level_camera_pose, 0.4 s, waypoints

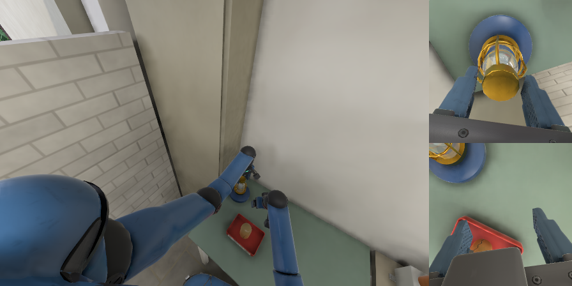R 245 762 351, 2 94 34, 100 0 -5, 80. L 167 760 510, 0 100 0, -93 0 -37, 56. Base. Camera 927, 0 68 74, 100 0 0
R561691338502594534600500495080 L542690377500600500407500463056 B500500500

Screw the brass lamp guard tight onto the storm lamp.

L542690377500600500467500406056
